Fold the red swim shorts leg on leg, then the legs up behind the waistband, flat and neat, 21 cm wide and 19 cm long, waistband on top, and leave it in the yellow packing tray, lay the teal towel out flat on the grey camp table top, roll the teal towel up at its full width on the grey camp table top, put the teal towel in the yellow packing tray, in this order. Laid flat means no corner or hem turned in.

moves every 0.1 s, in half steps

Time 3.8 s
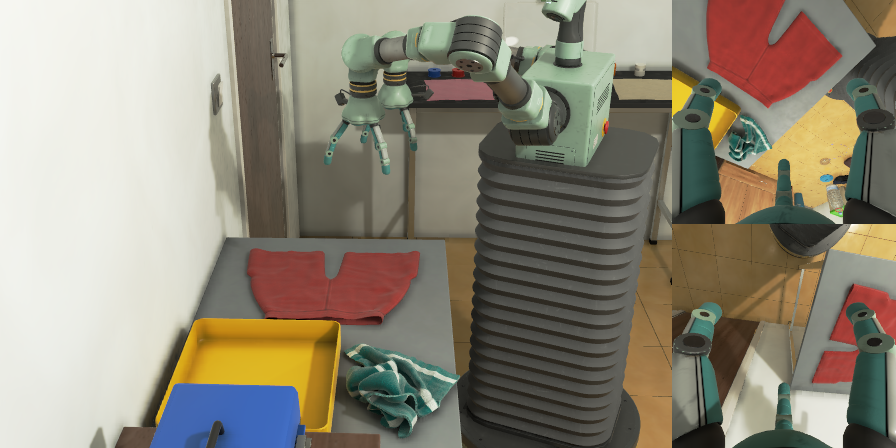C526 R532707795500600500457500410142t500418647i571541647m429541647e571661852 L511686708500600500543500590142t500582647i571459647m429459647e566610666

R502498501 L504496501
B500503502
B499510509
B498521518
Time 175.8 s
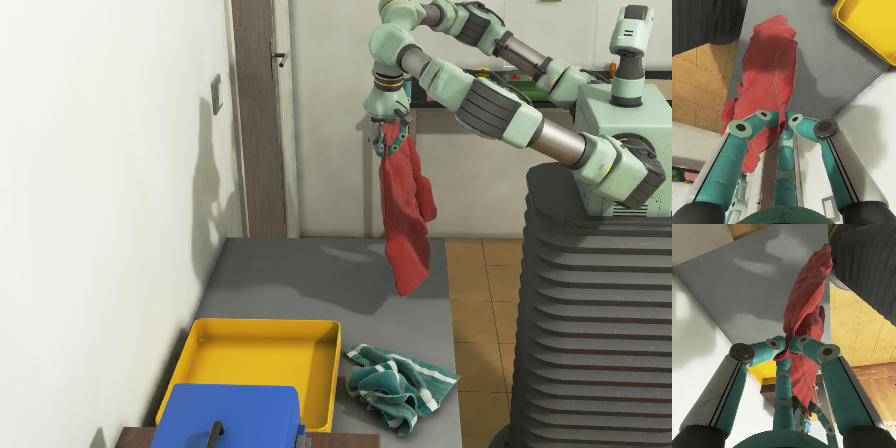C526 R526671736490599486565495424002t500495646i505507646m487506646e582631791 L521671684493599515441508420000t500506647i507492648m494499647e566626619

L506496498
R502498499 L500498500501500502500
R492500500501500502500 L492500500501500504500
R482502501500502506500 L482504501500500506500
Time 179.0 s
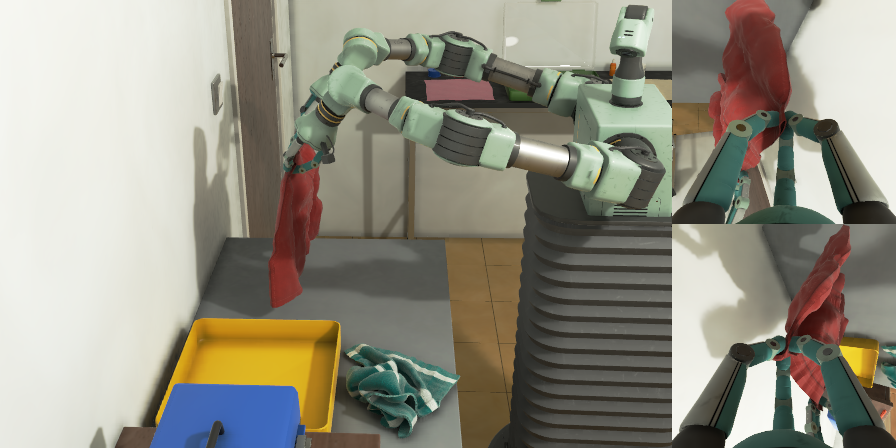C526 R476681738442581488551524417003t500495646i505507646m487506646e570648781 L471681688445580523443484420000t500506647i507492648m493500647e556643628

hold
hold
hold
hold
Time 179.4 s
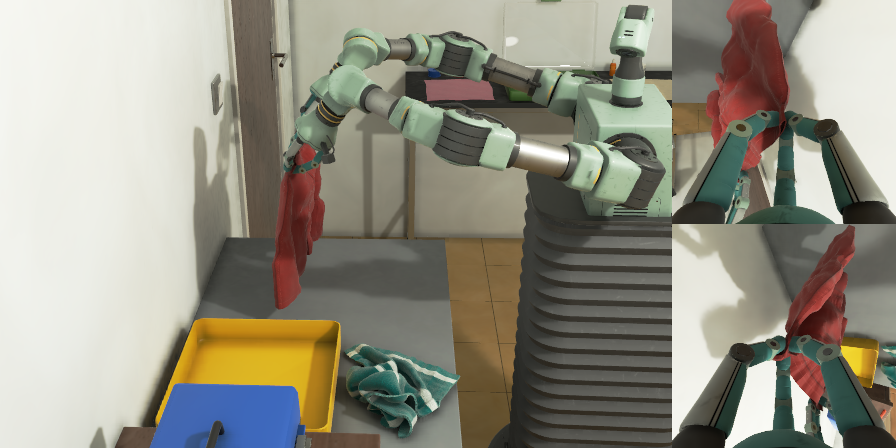C526 R476681738442581488551524417003t500495646i505507646m487506646e570648781 L471681688445580523443484420000t500506647i507492648m493500647e556643628

hold
hold
hold
hold
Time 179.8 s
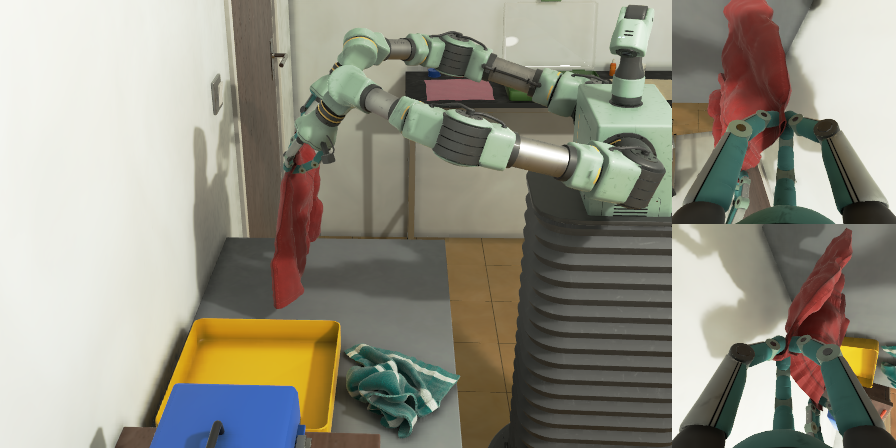C526 R476681738442581488551524417003t500495646i505507646m487506646e570648781 L471681688445580523443484420000t500506647i507492648m493500647e556643628

hold
hold
hold
hold
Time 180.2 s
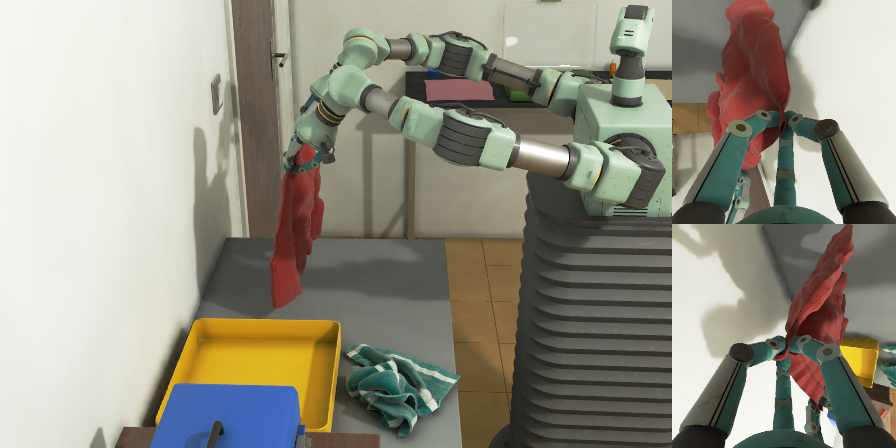C526 R476681738442581488551524417003t500495646i505507646m487506646e570648781 L471681688445580523443484420000t500506647i507492648m493500647e556643628

hold
hold
hold
hold
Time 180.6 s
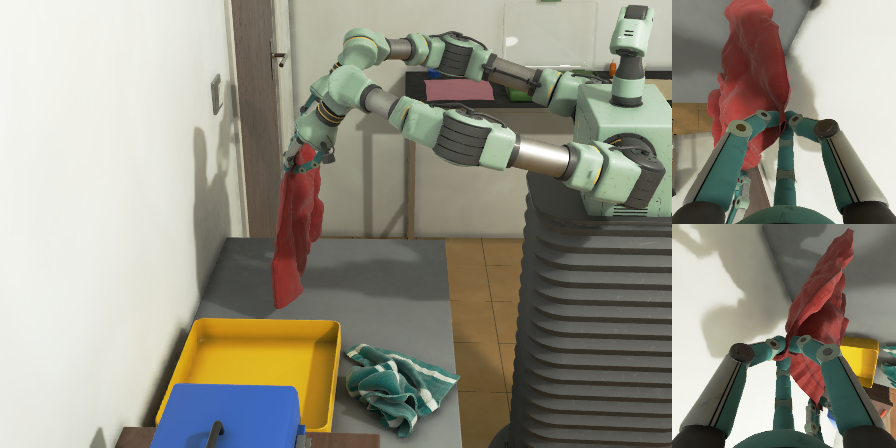C526 R476681738442581488551524417003t500495646i505507646m487506646e570648781 L471681688445580523443484420000t500506647i507492648m493500647e556643628

hold
hold
hold
hold
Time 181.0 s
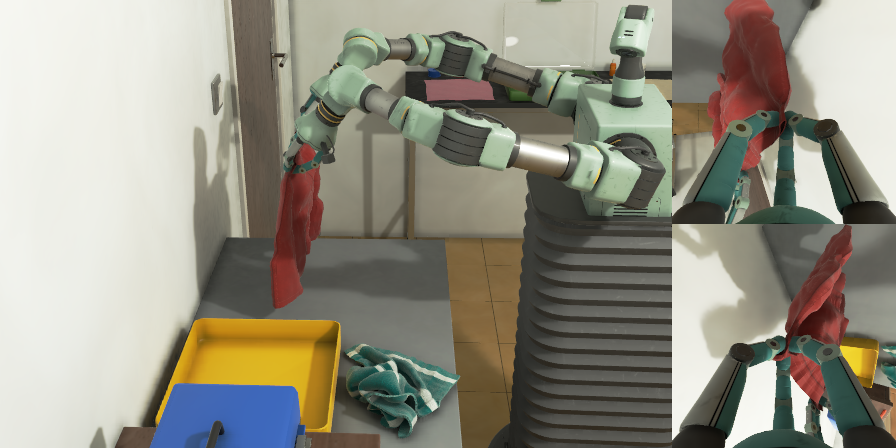C526 R476681738442581488551524417003t500495646i505507646m487506646e570648781 L471681688445580523443484420000t500506647i507492648m493500647e556643628

hold
hold
hold
hold
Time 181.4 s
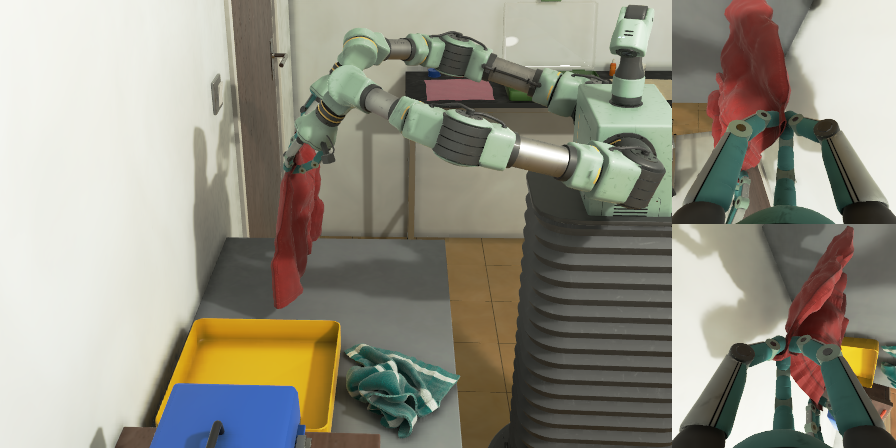C526 R476681738442581488551524417003t500495646i505507646m487506646e570648781 L471681688445580523443484420000t500506647i507492648m493500647e556643628

hold
hold
hold
hold
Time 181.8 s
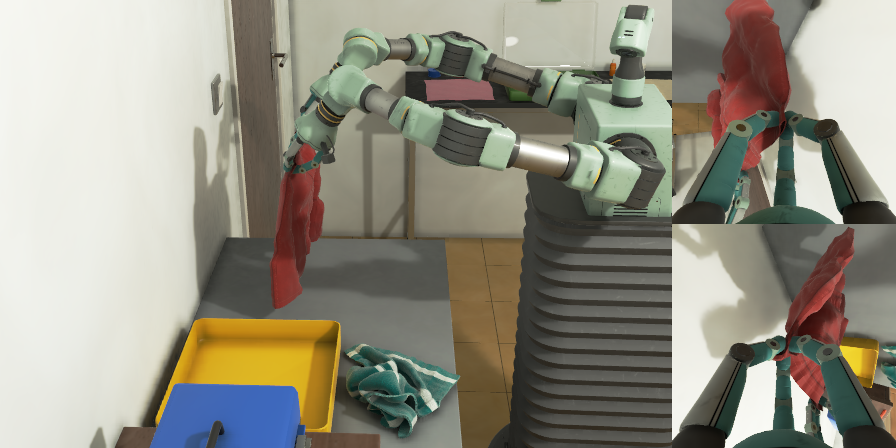C526 R476681738442581488551524417003t500495646i505507646m487506646e570648781 L471681688445580523443484420000t500506647i507492648m493500647e556643628

hold
hold
hold
hold
hold
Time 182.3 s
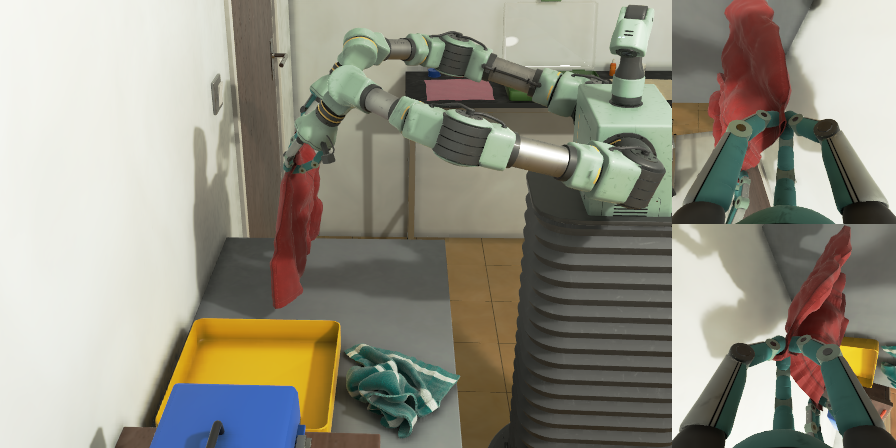C526 R476681738442581488551524417003t500495646i505507646m487506646e570648781 L471681688445580523443484420000t500506647i507492648m493500647e556643628

hold
hold
hold
hold
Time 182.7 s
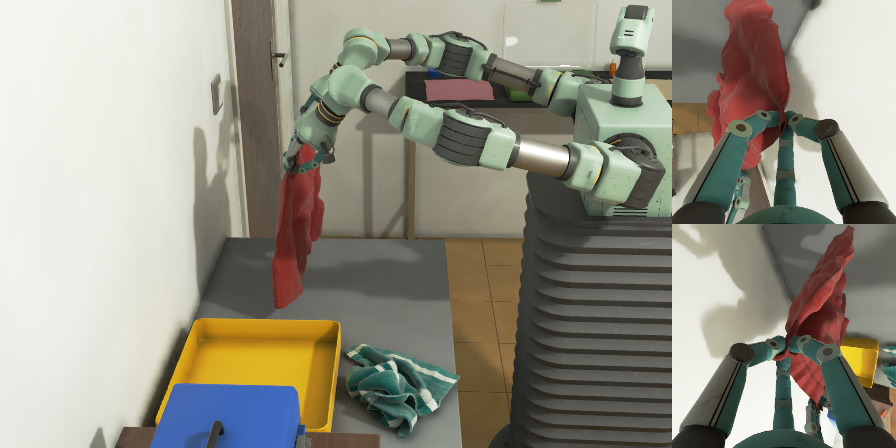C526 R476681738442581488551524417003t500495646i505507646m487506646e570648781 L471681688445580523443484420000t500506647i507492648m493500647e556643628

hold
hold
hold
hold
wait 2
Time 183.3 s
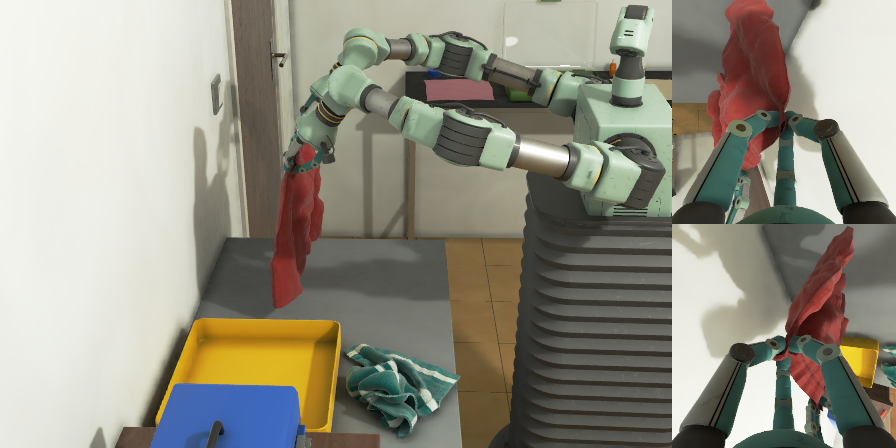C526 R476681738442581488551524417003t500495646i505507646m487506646e570648781 L471681688445580523443484420000t500506647i507492648m493500647e556643628

R504504501 L506504498
R508514500 L508514498
R513530501 L514530496
R517540502 L518540497
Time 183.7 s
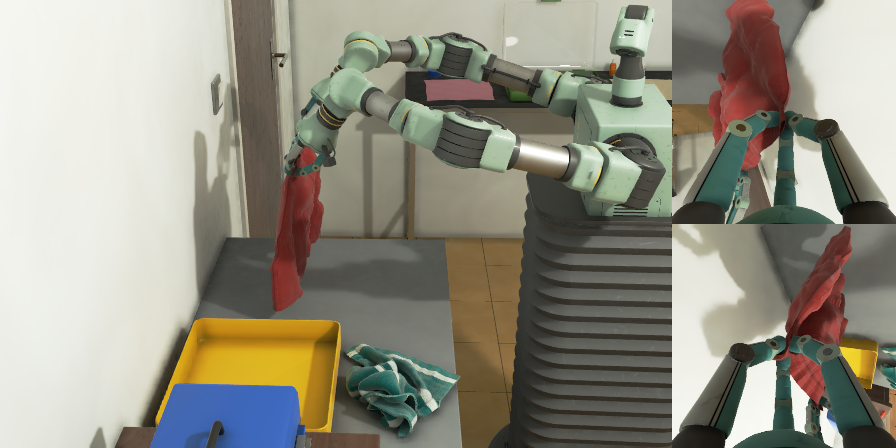C526 R476683738442581488551524417003t500495646i505507646m487506646e570649782 L472683687445580523443484420000t500506647i507492648m493500647e556645626

R523546500 L526546495
R529546500 L530546496499500498500
R539544498499500498500 L538544494
R545540498 L545540496
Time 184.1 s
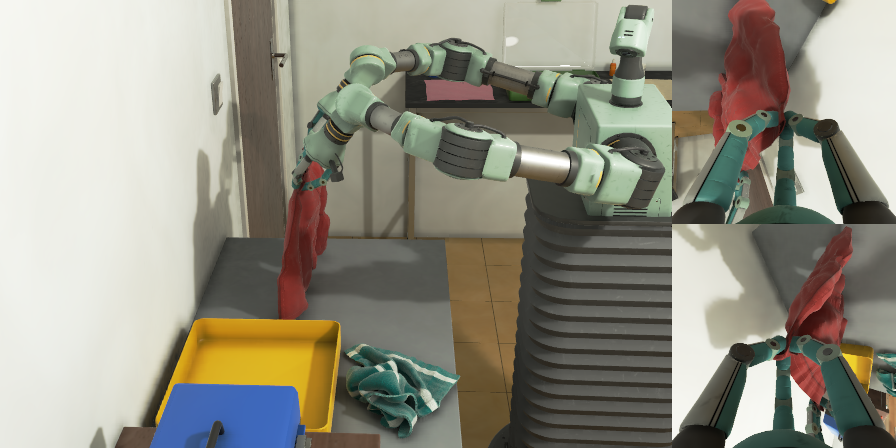C526 R480692738442581488551524417003t500495646i505507646m487506646e571653788 L476692687446581522443484420000t500506647i507492648m493500647e556648621

R551538497 L550538495499500498500
R553534496499500498500 L555534496
R557532495 L557534495499500496500
R561532494499500496500 L559532494
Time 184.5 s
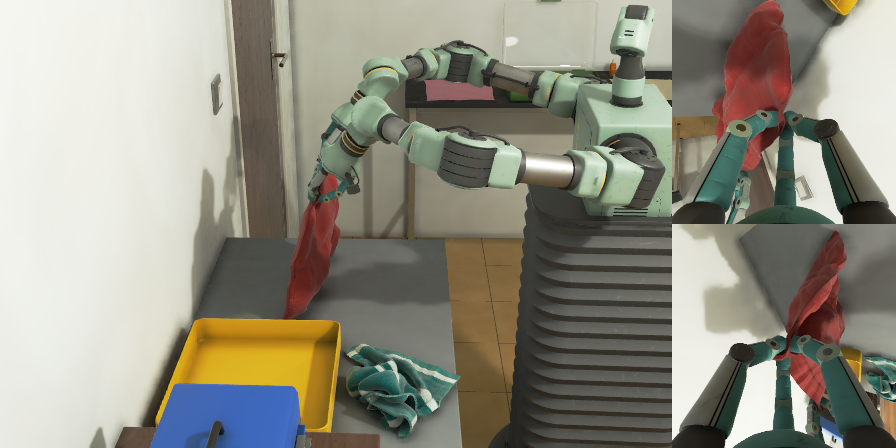C526 R489699737443581488551523417003t500495646i505507646m487506646e573656794 L485699686446581522443484420000t500506647i507492648m493500647e558650615

R561534496 L559532494
R559534496499500496500 L559532494499500498500
R555534497 L557534495501500496500
R553534496501500496500 L555536496
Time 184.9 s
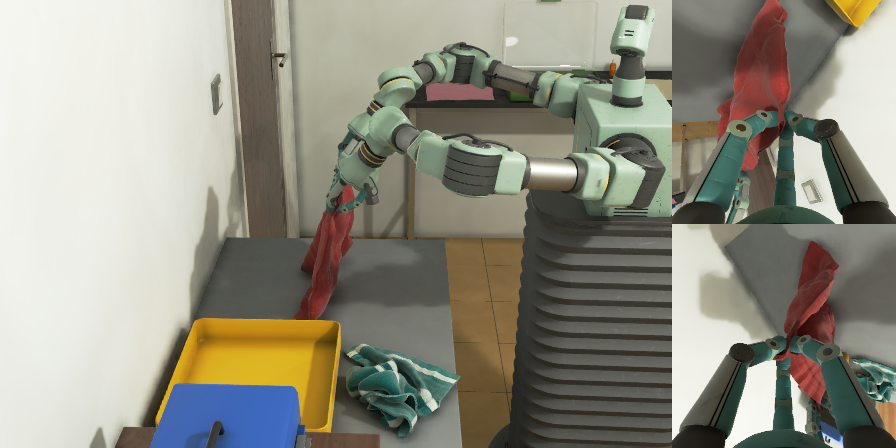C526 R499705736444582487552522417003t500495646i505507646m487506646e576659799 L495705685448582522442485420000t500506647i507492648m493500647e559652610

R552538494501500496500 L552538494501500496500
R550540495501500496500 L550540495499500496500e503514487
R550540495499500496500 L550540495499500496500e503514487
R549538497499500496500 L549538497499500496500e501514489
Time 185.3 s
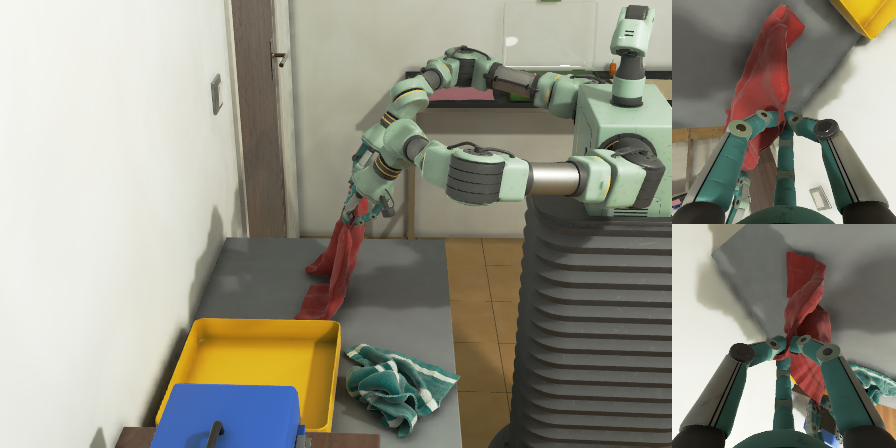C526 R508712735446583487552521417003t500495646i505507646m487506646e577662802 L503712684450584522442486420000t500506647i507492648m493500647e560654606

R551540497499500496500 L551540497e501516489
R549540497501500496500 L548540495499500496500e500520492
R549540497501500496500 L550542495499500496500
R548540495499500496500 L548542495501500496500
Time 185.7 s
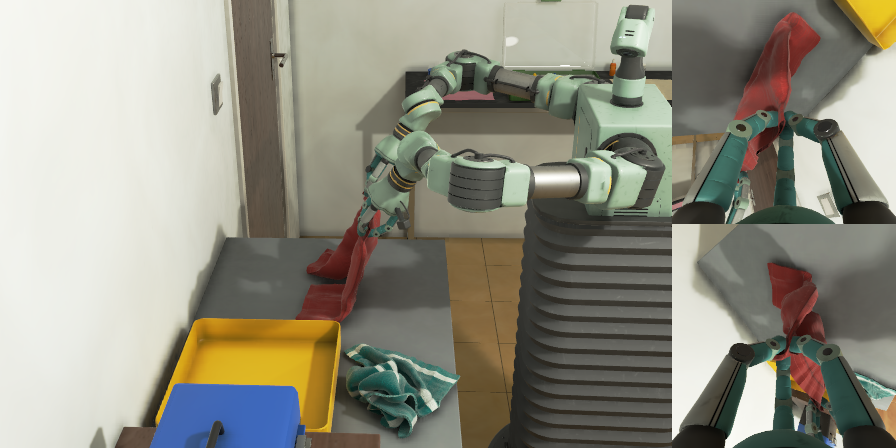C526 R516720735448585487553520417003t500495646i505507646m487506646e579666805 L512720683452585521442487420000t500506647i507492648m493500647e560657604

R548542495499500496500 L548540495501500496500
R548540495499500496500 L548540495
R549540497501500496500 L550540495499500496500
R549540497501500496500 L549540497498500494500
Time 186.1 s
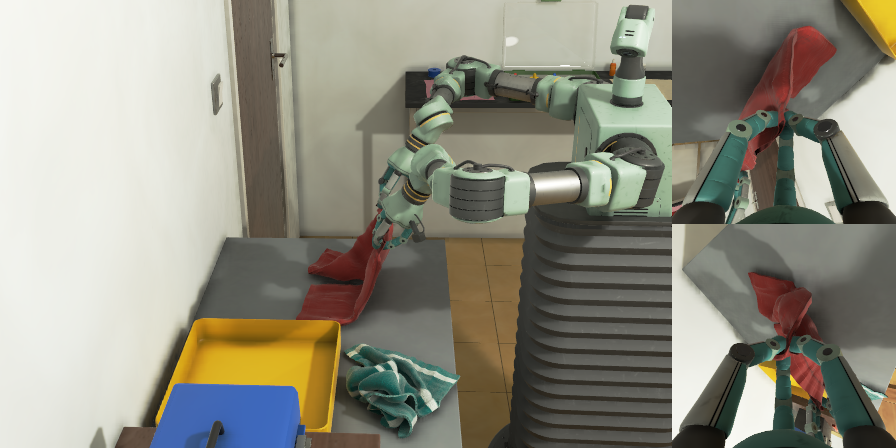C526 R524728734450586487553518417003t500495646i505507646m487506646e580670806 L520728683453586522442489419000t500506647i507492648m493500647e560662602

R549542497500500494500e501518504 L549540497
R548542495 L548540495498500494500
R548540495498500494500 L548542495e498524501
R548540495 L548542495500502494500e499522498
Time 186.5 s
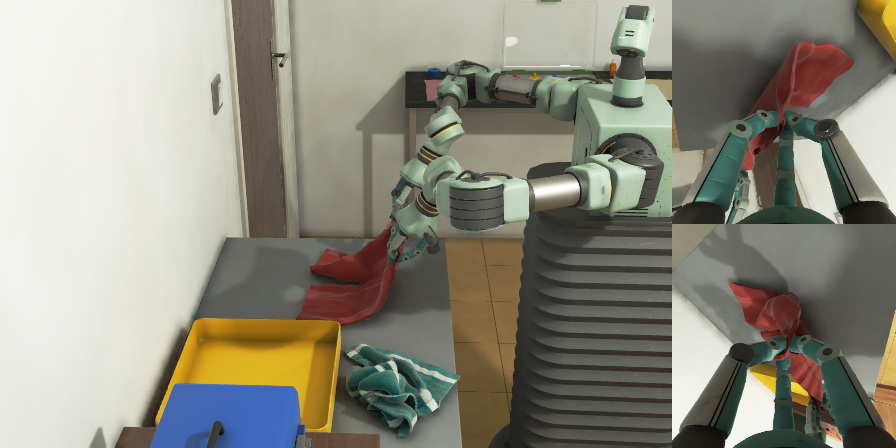C526 R532735733453587487554516417003t500495646i505507646m487506646e581673807 L528735682456587521442490419000t500506647i507492648m493500647e560666602

R549540497498502494500 L549542497
R549542497 L548542495500500494500
R548542495500500494500 L548540495
R548540495 L548540495498500494500
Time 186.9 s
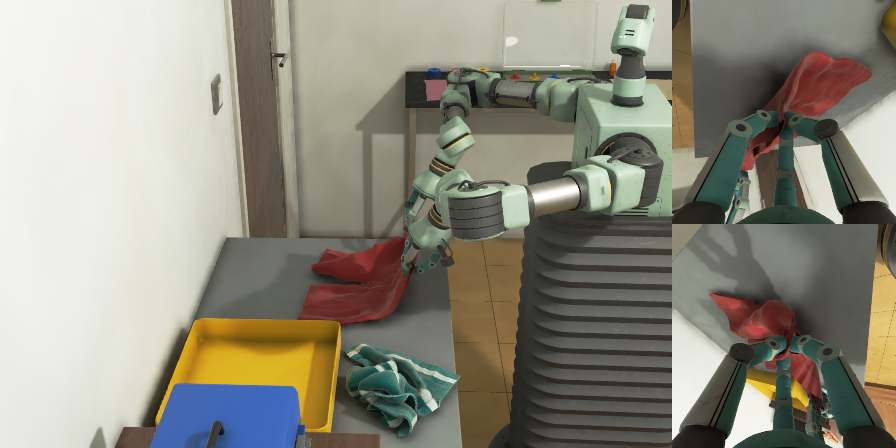C526 R540742732455588486554514417003t500495646i505507646m487506646e581678808 L535742681459589521441492420000t500506647i507492648m493500647e560670601

R548538495500500494500 L550540495
R551538497 L551540497498500494500
R551538497498500494500 L551536497500500494500
R553536496500500492500 L551536497500500492500e499524504
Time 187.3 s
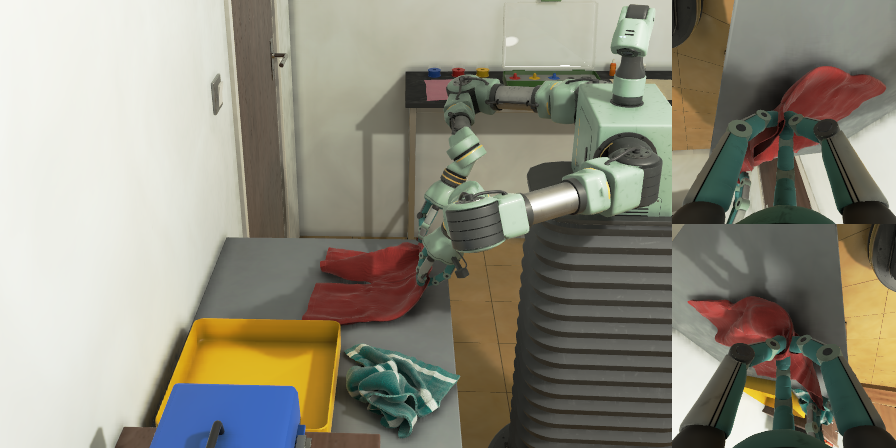C526 R549750732458590486554513417003t500495646i505507646m487506646e582684808 L545751680462590521441493420000t500506647i507492648m493500647e560676602

R553536496500500492500 L552534494500500492500
R552534494500500492500e501524496 L554536494500500492500
R553534496500500492500e503526497 L552534494500500492500
R553534496500500492500e503526497 L555534496498500492500
